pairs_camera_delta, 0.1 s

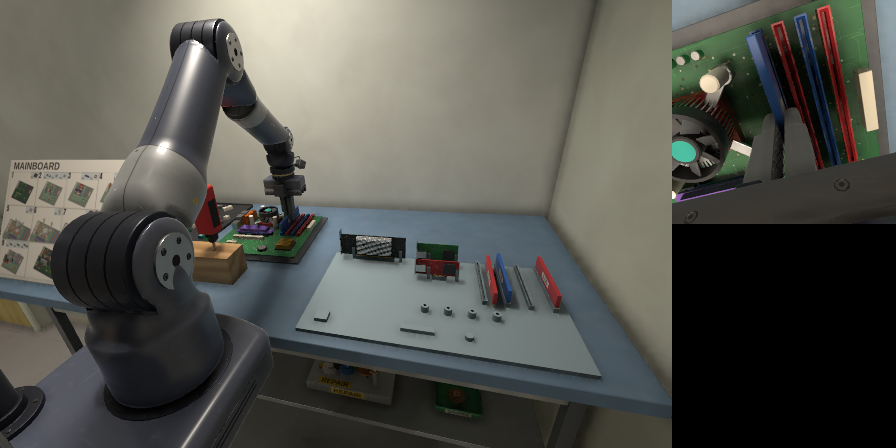R -139 -25 963, 8 90 43, 96 4 -26, 5. Base. Camera 424, -7 -90 -42

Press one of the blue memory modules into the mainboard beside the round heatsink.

position x=+0 y=+1 z=+0 grip=+15 | base forward=+0 left=+0 turn_left=+0.0
